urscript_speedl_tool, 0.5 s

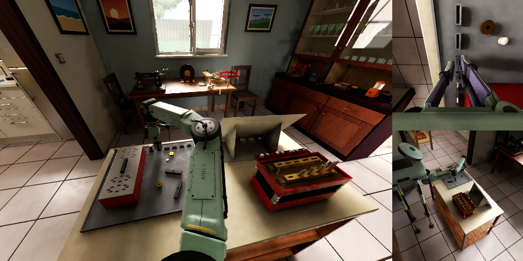R -225 519 583, 0 100 0, 20 0 -98, 14. Base. Camera 571, 0 58 82, 100 0 0

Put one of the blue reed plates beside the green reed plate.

speedl(in_tool([0.000, -0.001, 0.004, 0.00, 0.00, 0.00]), a=5)
rq_move(255)
set_base([0.000, 0.000, 0.000])
